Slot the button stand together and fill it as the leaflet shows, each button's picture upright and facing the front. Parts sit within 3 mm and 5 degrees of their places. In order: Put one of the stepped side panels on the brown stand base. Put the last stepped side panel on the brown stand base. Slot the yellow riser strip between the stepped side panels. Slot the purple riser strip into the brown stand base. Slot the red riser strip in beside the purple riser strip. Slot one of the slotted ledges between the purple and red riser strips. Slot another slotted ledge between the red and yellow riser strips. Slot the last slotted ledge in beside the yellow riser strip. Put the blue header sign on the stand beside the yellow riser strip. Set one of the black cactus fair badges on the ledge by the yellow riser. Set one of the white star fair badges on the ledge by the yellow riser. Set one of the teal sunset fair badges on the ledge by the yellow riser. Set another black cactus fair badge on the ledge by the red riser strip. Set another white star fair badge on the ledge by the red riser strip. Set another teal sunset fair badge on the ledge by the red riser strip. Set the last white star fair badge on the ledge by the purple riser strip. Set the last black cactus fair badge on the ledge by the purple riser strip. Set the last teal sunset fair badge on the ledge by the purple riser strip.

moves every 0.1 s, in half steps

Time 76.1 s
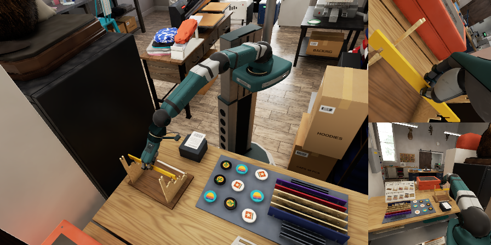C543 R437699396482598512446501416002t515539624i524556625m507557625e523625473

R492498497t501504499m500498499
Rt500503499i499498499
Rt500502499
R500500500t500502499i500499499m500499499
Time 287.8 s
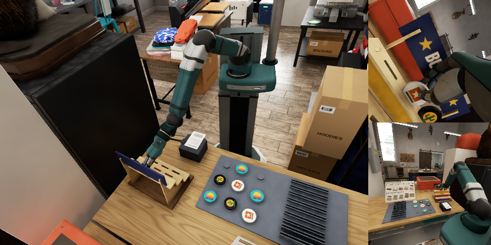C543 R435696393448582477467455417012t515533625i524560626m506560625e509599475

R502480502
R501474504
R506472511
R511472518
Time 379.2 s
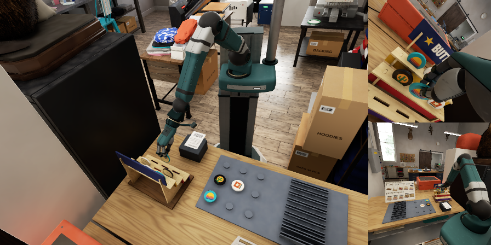C543 R451696407480597486440476424002t515538625i525554626m507556625e516586482

R441526479499504504500
R472538487
R491532494
R498520498
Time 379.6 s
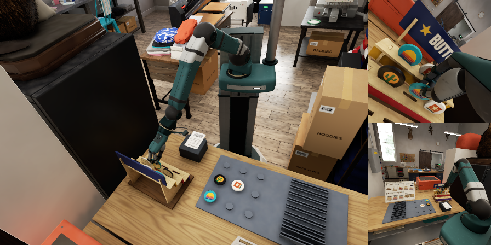C543 R442702404478597486439475425002t515538625i525554626m507556625e510594479

R502510500
R502504500
hold
hold
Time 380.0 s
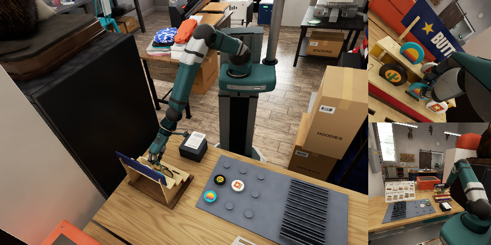C543 R443704404478597486439475425002t515538625i525554626m507556625e510595478

R498502500498502500500
R498504500498502498500
hold
R500502500
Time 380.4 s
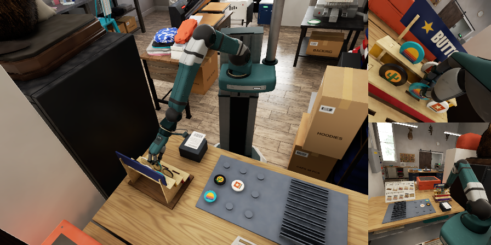C543 R442704404479597485438475425002t515538625i525554626m507556625e509595478

R502504502
R502506502
hold
R500504500
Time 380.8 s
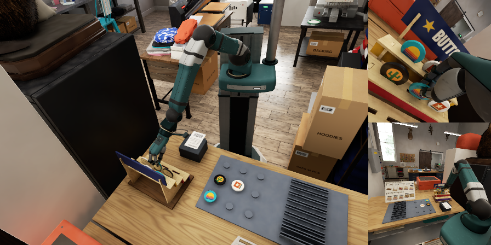C543 R443705404479597485438475425002t515538625i525554626m507556625e509595478

hold
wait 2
Rm500497499
R500502500t502508498
R500504502t502507498i498496498m500498499
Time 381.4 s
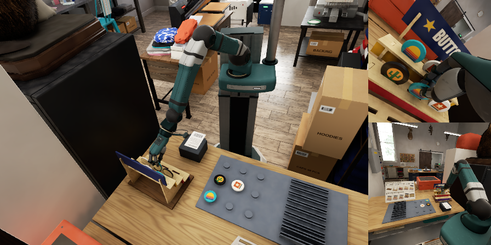C543 R443706404479597485438475425002t515538625i525554626m507556626e509596478

hold
R498500500i499497499
R497500495
R497502493
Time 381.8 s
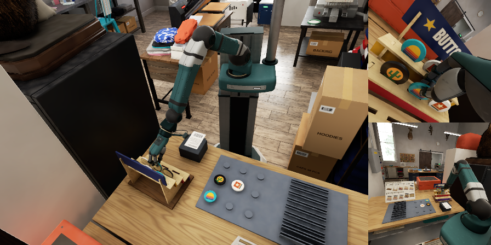C543 R442706404479597486438475425003t515538625i524555626m507557626e509596477

R497502493t501506499
R497502495
R497504495
R497504495
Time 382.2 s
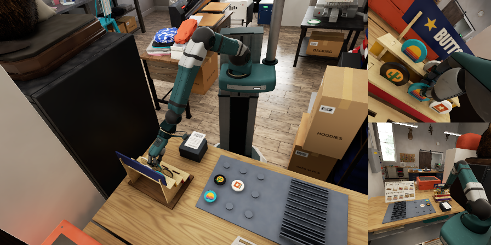C543 R442707403479597486438475425003t515538625i525555626m507557626e508597477

Rt502506498
hold
hold
Rt501503499i499498499m500498499
Rt500500501i500501500m500500501
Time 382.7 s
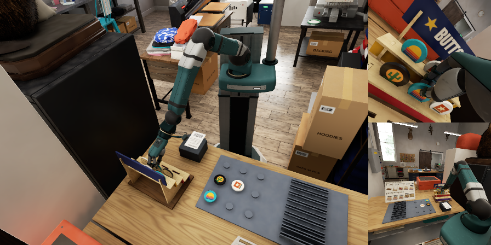C543 R441707402479597485438475425004t515538625i524555626m507557626e508598477

Rt500498500i500502500m500502500
Rt500496500i500504500m500504500
Rt500494499i500508500m500506499
Ri500505499m500504499
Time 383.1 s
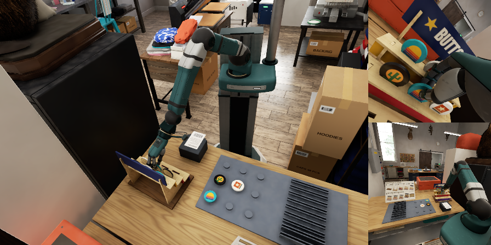C543 R441707402479597485438475425013t514533625i524561626m507562626e508598477

Rt500498499i500502499m499500499
hold
Rt501501500
Rm500499500
hold
Rt500501500
hold
R500496502
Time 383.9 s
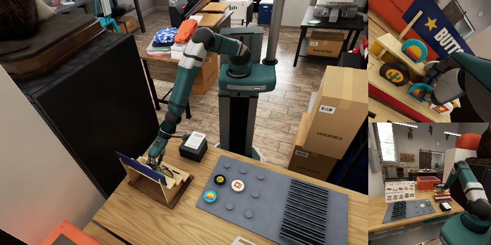C543 R441707402479597485438475425013t515533624i524561625m506561625e508598477

R502490502
R502484502
R502478502
R505474507
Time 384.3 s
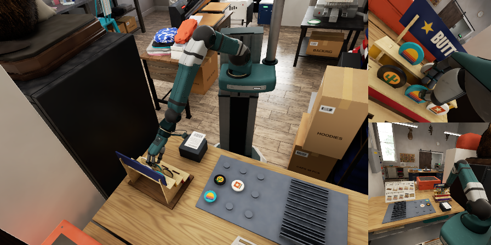C543 R442704403479597485438475425013t515533624i524561625m506561625e509595478

R509470516
R509476516
R506488509
hold
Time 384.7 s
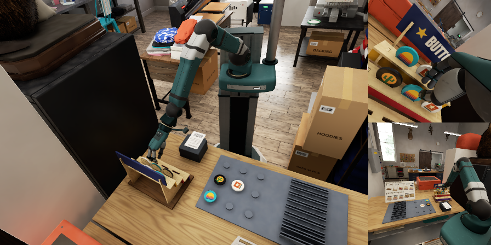C543 R443699405478597485438475425013t515533624i524561625m506561625e512591480

hold
R541492489503494494500t500493500i499506500m500506500
R583486479506488491500t500483500i499516500m500516500
R600488474508486491500
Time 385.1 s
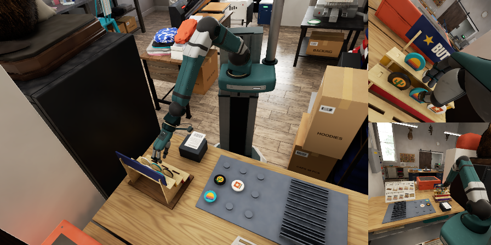C543 R452698403482598487441479422025t515527625i524567625m506567625e516588480

R601496472508486489500i500510500
R596510473510486490500t500496500
R596522473510484492500
R599532471508484491500
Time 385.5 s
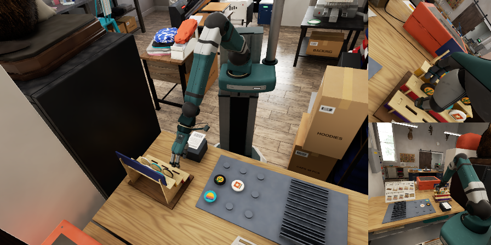C543 R474700398490599492449488415045t515516625i524577625m506577625e523585478

R596538473508486491500
R596540475510484492500
R596540475510484492500
R596538473509484494500
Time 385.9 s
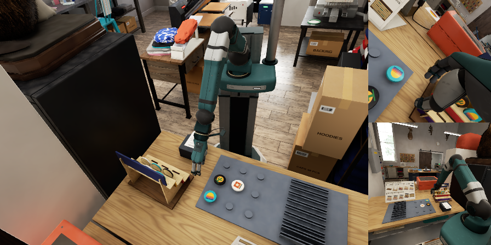C543 R495708393496600498459497409046t515516625i524577625m506577625e529588471

R596540473509484494500
R596540473509484494500
R595538473509484494500
R596538475509484496500
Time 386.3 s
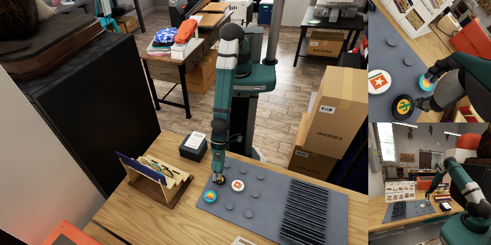C543 R515717387501600506471506405046t515516625i524577625m506577625e536593464

R594538477509484496500
R577532480509488496500
R556522484507492497500
R530510491
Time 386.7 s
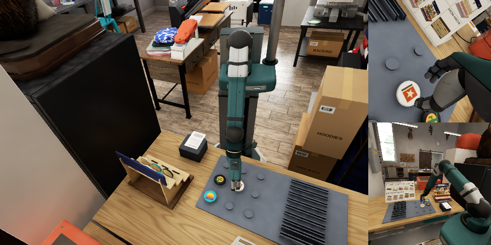C543 R531724383503599512480512403046t515516625i524577625m506577625e543598458

R511502498500498500500
hold
R502500500
hold
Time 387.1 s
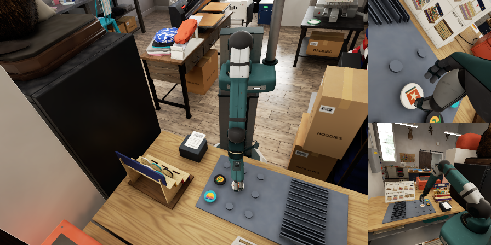C543 R533724383503599512481513403045t515516625i524577625m506577625e543598458

hold
R500526502
R500550502
R500546500
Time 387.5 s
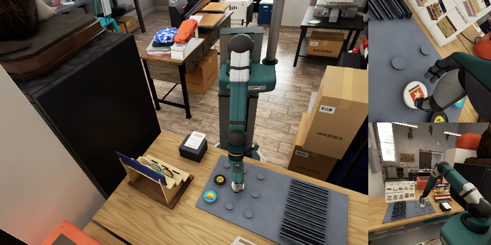C543 R533730383503599512481513403046t515516625i524577625m506577625e543602456

R500528500
R500516502496500501500
R501510504
R501510504496500501500
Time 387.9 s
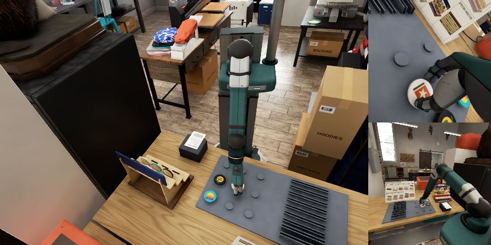C543 R533734383502599511481511402046t515516625i524577625m506577625e543605454

R501506504496500501500
hold
R500500502
hold
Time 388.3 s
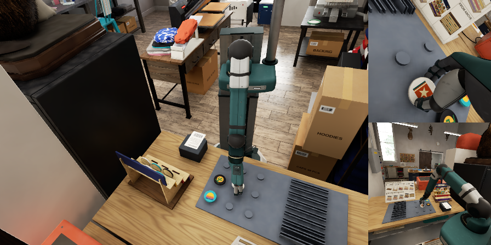C543 R533735384502600509481509402046t515516625i524577625m506577625e543605454

hold
Rt500503500i500499500m500499500
R502500502t500507500i500496500m500495500
R501500506
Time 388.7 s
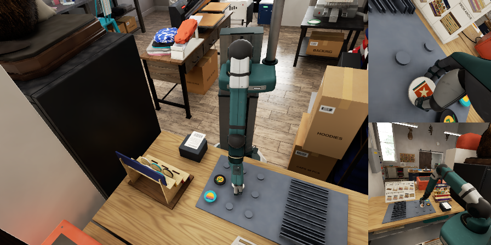C543 R533735384502600509481509402042t515519625i524576625m506576625e543605454

R501500508498500502500t500506500i500496500m500495500
R501498506496500501500t500505500i500496500m500495500
R501498506496500501500t500505500i500496500m500501500
R502498509496500501500t500505500i500496500m500501500
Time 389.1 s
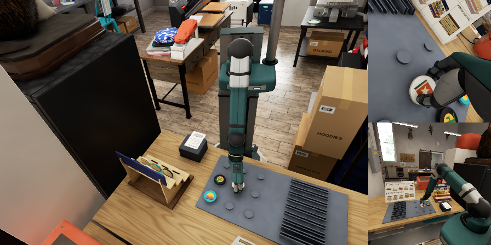C543 R533735385501600506481506402032t515525625i524571625m506573626e543604454

R504488513492500501500t500505499i500496500
R504476513489500502500t500500499i500496500
R503472515t500503499i500499500m500497499
R503474515498500500500t500506499i500499500m500496499
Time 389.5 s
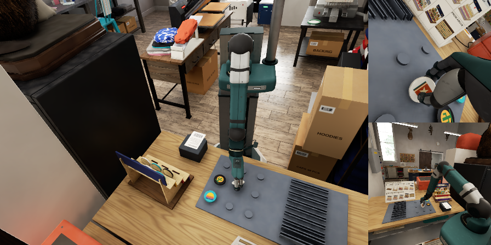C543 R534731388500600500481500402027t515528624i524566625m506574625e543600457

R503480515t500502500i500496500m500495500
R505484517t500502500m500496500
R503488517t500501501i500495500m500496500
R503492515i500495500m500495500
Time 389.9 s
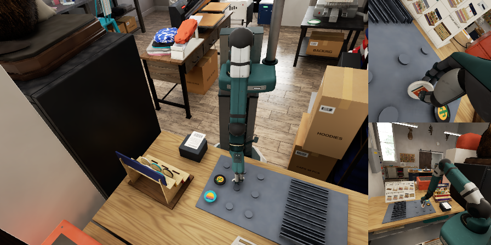C543 R535727392500600500481500402019t515532624i524563625m506568625e544596460

R502496511500500500500t500502500i500495500
Rt500504500i500495500m500496500
R500500502t500504500i500495500m500495500
Ri500495500m500495500
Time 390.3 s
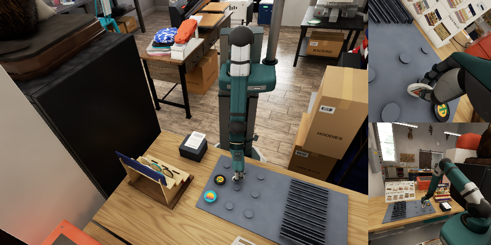C543 R535726393500600500481500402010t515535624i524557625m506563625e544595460

R500500500t500504500i500495500m500495500
Rt500504500i500495500m500495500
Rt499500500i500499500m500495500
Rt500503499i499497499m500499500
